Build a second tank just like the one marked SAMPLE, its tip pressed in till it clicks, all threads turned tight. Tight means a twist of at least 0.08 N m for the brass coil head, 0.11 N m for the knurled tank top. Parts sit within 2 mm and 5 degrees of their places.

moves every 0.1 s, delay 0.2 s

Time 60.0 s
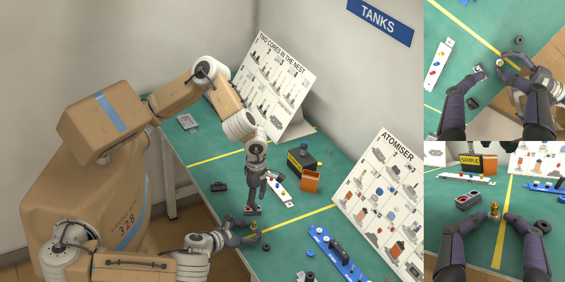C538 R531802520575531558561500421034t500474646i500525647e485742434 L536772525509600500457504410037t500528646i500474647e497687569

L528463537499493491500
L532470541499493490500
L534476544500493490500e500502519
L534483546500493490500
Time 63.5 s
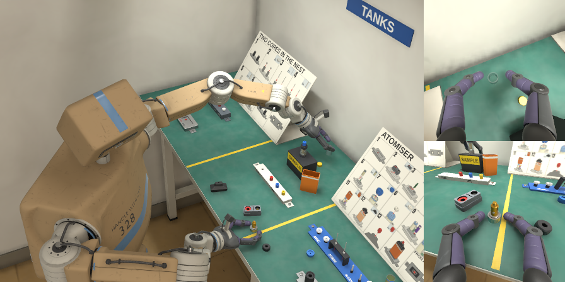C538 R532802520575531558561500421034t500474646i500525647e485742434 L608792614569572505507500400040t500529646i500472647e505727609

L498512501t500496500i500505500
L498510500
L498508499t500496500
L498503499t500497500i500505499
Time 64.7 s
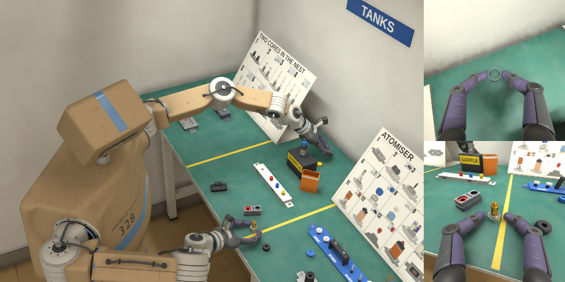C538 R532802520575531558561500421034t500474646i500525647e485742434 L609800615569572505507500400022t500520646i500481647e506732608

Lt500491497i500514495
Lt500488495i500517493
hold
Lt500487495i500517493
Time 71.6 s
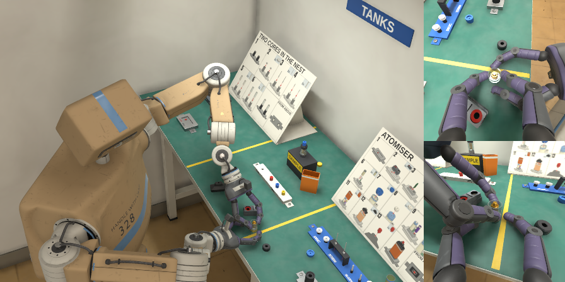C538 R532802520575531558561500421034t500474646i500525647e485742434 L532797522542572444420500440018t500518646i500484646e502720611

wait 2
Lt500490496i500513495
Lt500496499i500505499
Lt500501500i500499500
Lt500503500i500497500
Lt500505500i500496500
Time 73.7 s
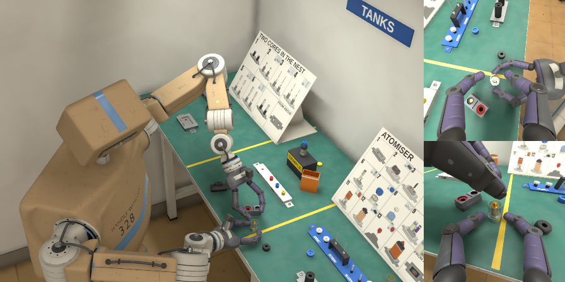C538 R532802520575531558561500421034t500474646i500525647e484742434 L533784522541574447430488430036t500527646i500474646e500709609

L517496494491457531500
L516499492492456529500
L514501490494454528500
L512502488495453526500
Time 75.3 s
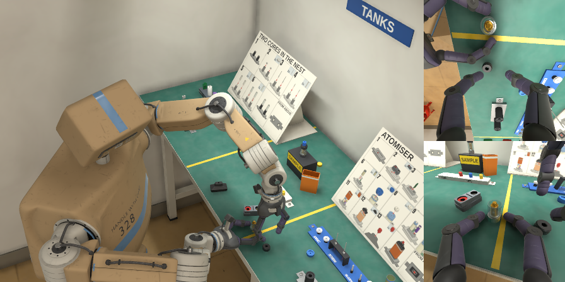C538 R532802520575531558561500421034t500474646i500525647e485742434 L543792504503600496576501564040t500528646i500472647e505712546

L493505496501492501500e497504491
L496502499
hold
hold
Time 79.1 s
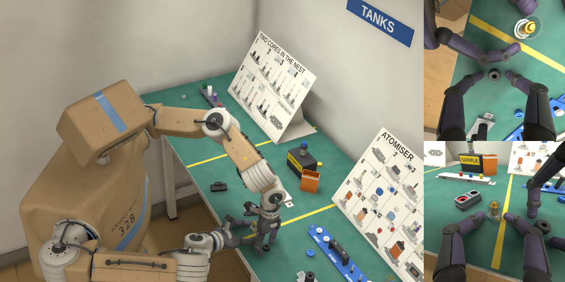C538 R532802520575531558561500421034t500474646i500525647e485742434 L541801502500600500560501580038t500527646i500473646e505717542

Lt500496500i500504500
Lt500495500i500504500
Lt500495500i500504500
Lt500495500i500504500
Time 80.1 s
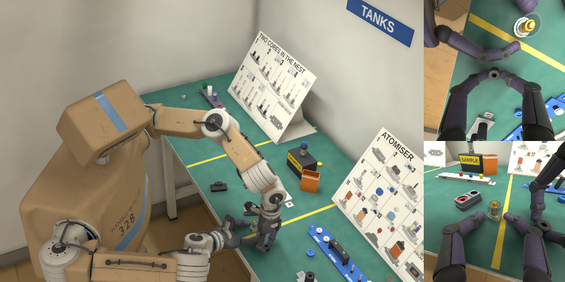C538 R532802520575531558561500421034t500474646i500525647e484742434 L541801501500600500560500580020t500519646i500482647e505717541

Lt500484494i500522491
L498499501t500485494
Li500521491
hold
L498498501
L498491501
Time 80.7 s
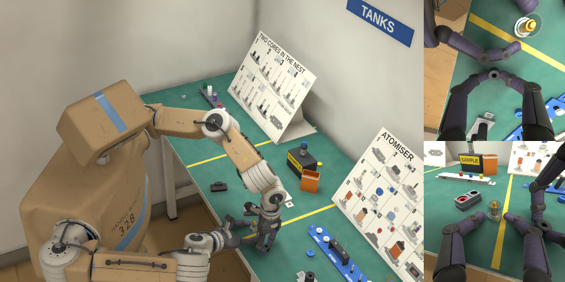C538 R532802520575531558561500421034t500474646i500525647e485742434 L541801501500600500560500580017t500517646i500483646e505717542

L498483501500498500500
L499477502500487500500
L500474505501474500500e494488497
L503475512501460500500e496485504
L504476519500449500500e499484510
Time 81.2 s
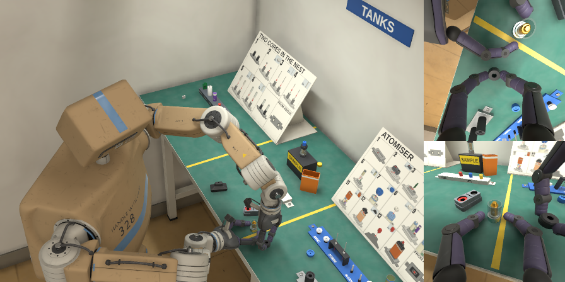C538 R532802520575531558561500421034t500474646i500525647e485742434 L541794502500600500550501587017t500517646i500483646e503712542

L500481524500444500500e503485521
L494486527500443500500e505485528
L488490527500443500500e505486533
L484494526500445500500e503488533
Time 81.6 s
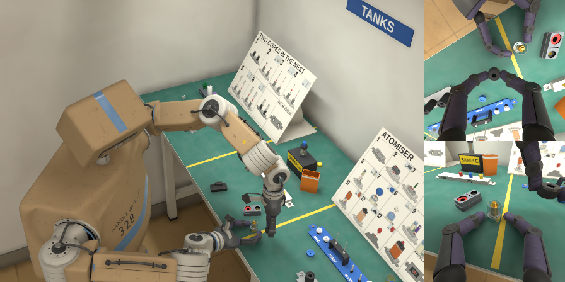C538 R532802520575531558561500421034t500474646i500525647e484742435 L543785510500600500478500598017t500517646i500483646e504704551

L482497521500450501500e502493527
L482499515500455501500e503499522
L485501509500468500500e503501514
L487503506500479500500e501499509
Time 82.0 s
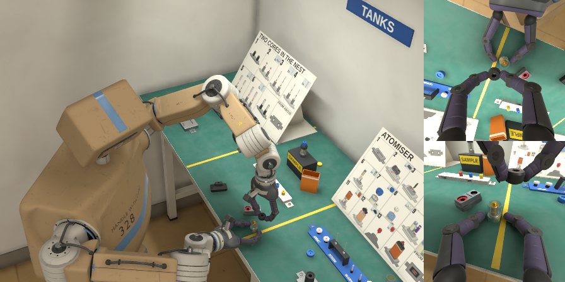C538 R531802520575531558561500421034t500474646i500525647e485742434 L536784519500600500417500556017t500517646i500483646e505701564

L492502503500490501500e500499503
hold
L498498500
hold
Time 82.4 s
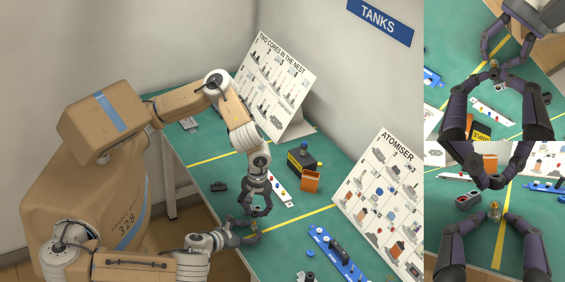C538 R532802520575531558561500421034t500474646i500525647e484742435 L533785522500600500405500532017t500517646i500483646e506700567

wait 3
L499499499
L499499498
hold
hold
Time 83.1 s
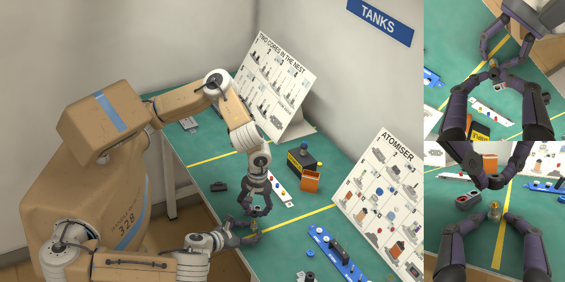C538 R532802520575531558561500421034t500474646i500525647e484742435 L532785522499600500405499532017t500517646i500483646e506700567

hold
L499500500
L499502500
L499503500
L499504501
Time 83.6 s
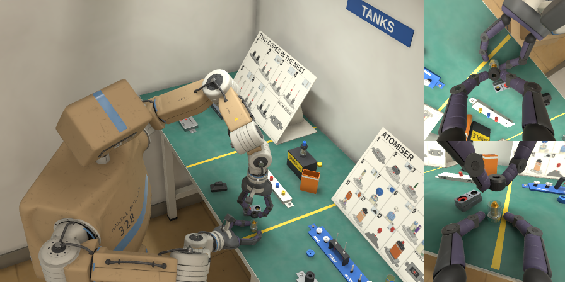C538 R532802520575531558561500421034t500474646i500525647e484742435 L533785521499600500405499532017t500517646i500483646e506700567

L499504501
L499504500
L499503500
L499504500
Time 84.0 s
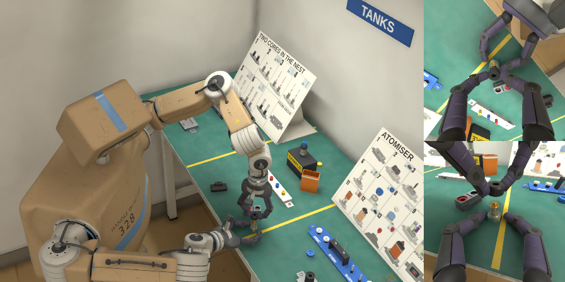C538 R532802520575531558561500421034t500474646i500525647e484742435 L533788522499600500405499532017t500517646i500483646e506702567

L499504500
L498504500
L498503499
L499502499
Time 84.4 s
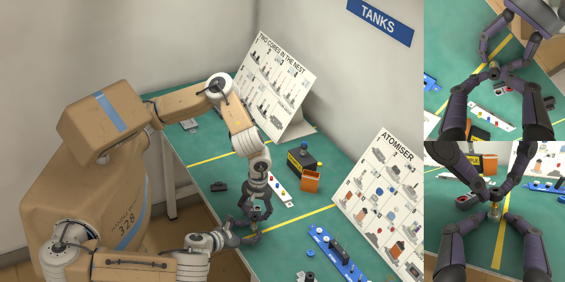C538 R532802520575531558561500421034t500474646i500525647e484742435 L533790522499600500405499532017t500517646i500483646e507703567

L499501500
L499501500
L498501500
L498501500
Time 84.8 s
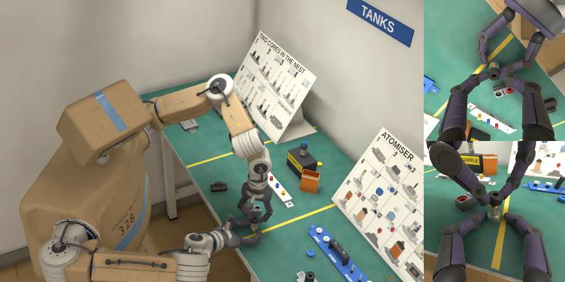C538 R532802520575531558561500421034t500474646i500525647e484742435 L533791522499600500405499532017t500517646i500483646e507704567

L499501500
L499501500
L499498500
hold
hold
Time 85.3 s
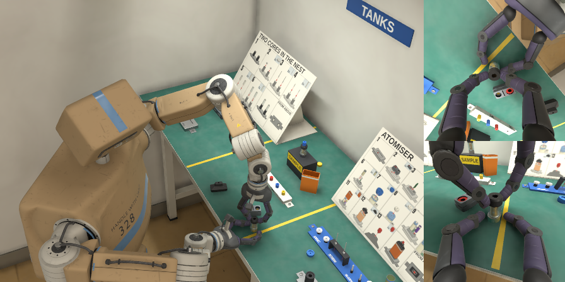C538 R532802520575531558561500421034t500474646i500525647e484742435 L533792522499600500405499532017t500517646i500483646e508704567

hold
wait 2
Rt500504500i500495500 L498500499
L498501499500503499500
Rt500504500i500495500 L499502499500524499500
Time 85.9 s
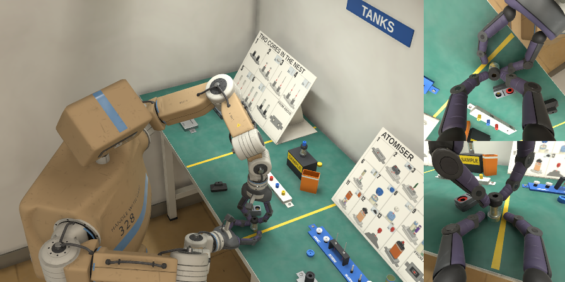C538 R532802520575531558561500421033t500475646i500524647e484742435 L533792522499600500405499532017t500517646i500483646e508704567

R500499500t500504500i500495500 L499502500500546500500
Rt500504500i500495500 L498502500501558500500e496493493
Rt500504500i500495500 L498502499501561500500
Rt500501500i500498499 L498502499500560500500
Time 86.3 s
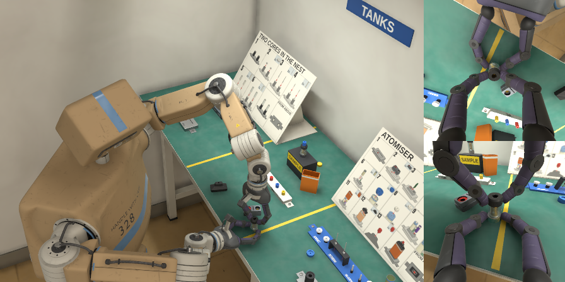C538 R532802520575531558561500421022t500480646i500518647e484742435 L533792522500600500436500577017t500517646i500483646e507702566

Rt500503499i500494498 L498502499500560501500
L498502500501560501500
Rt500504499i500493498 L498502500501561500500e500501496
L497502500500560500500
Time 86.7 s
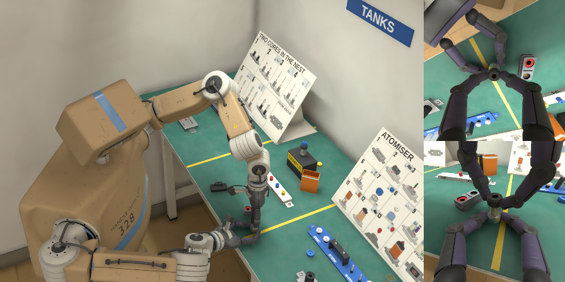C538 R532802520575531558561500421021t500480646i500517647e484742435 L533792521500600500517500599017t500517646i500483646e505699564

Ri500495499 L498502500500560500500e501502500
L498502500500560500500e502504499
L498502501500559500500
Ri500495498 L498502501501560500500e501503499
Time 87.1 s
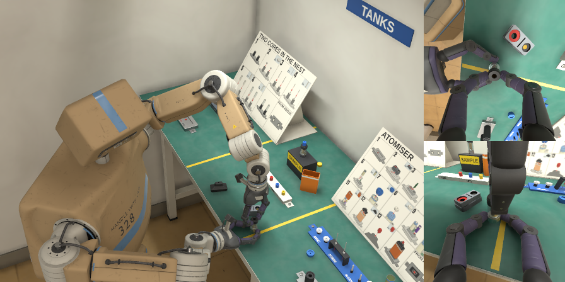C538 R532802520575531558561500421020t500481646i500517647e484742435 L533792521501600500580500560017t500517646i500483646e504698564

L498502501501561500500e503505499
L498502501501562500500
L498502501500560500500e501502499
L498502501500561500500e502504500
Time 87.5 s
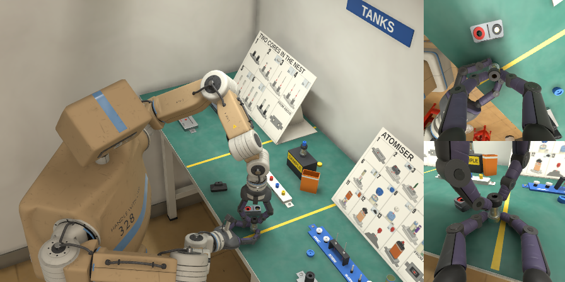C538 R532802520575531558561500421020t500480646i500517646e484742435 L533792521500600500594500467017t500517646i500483646e504698564

L499502501500560500500e502504500
L499502501501561500500e502504499
L499502501501561500500
L499502501500561500500e502503499
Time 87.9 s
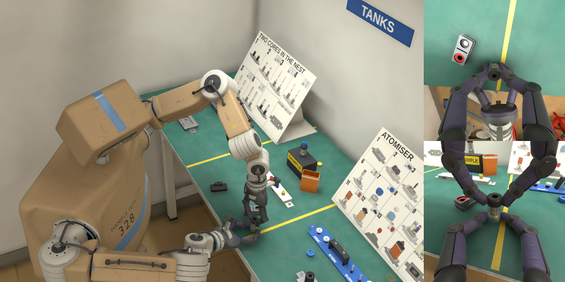C538 R532802520575531558561500421020t500481646i500517646e484742435 L532792521500600499546499411017t500517646i500483646e504698565

L499502501500560500500e504506501
L499502501500562500500
L499502501500560500500e501503498
L499502501500560500500
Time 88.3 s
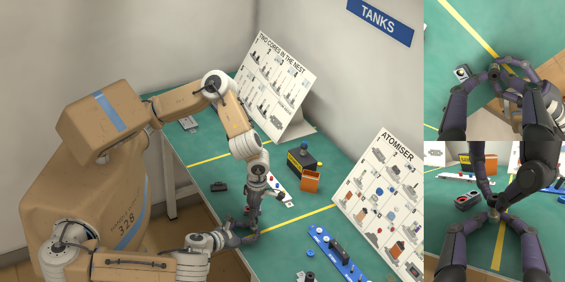C538 R532802520575531558561500421020t500481646i500517646e484742435 L532792521500600500452500412017t500517646i500483646e504698565

Rt500503499i500496499 L500502500500557500500t500489496i500516494
Rt500501500i500499500 L499500500500536500500t500496499i500506499
Rt500499500i500501500 L499499500500514500500t500501500i500499500
Rt500497500i500503500 L499498500t500503500i500497500
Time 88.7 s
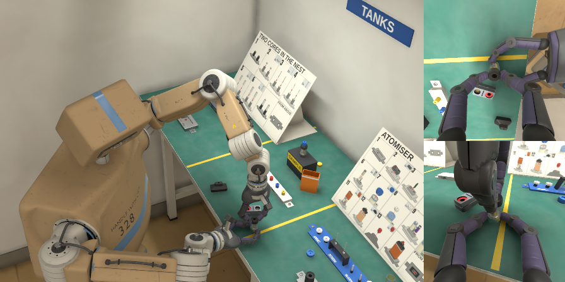C538 R532802520575531558561500421021t500480646i500517647e484742435 L533792521500600500406500467018t500517646i500483646e503697564

Rt500494500i500505500 L499497500500496500500t500505500i500495500
Rt500493500i500508500 L498498500500475500500t500507500i500493500
Rt500494500i500506500 L498499500500453500500
Rt500496500i500503500 L498499499500443500500
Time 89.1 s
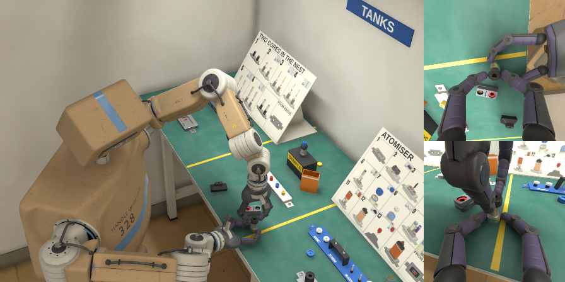C538 R532802520575531558561500421030t500475646i500522647e484742435 L533792521499600500410499456029t500523646i500478646e503697564

L498499499500440500500
L499499499500438500500
L499499500500438500500
L498499500501440500500
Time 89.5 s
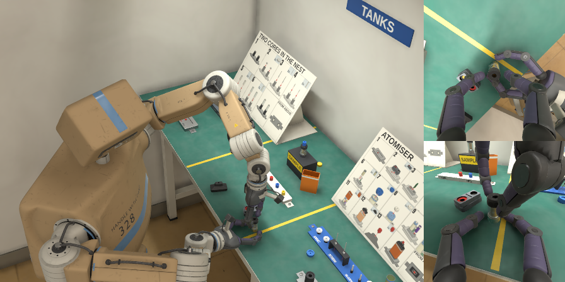C538 R532802520575531558561500421036t500472646i500525647e484742435 L533792521500600499475499403035t500526646i500474646e506702567

Rt500500499 L498499499501440500500
L499499499500439500500e502504498
L499500500500439500500e500500498
Rt500503500i500495499 L499499500500438500500e500500497
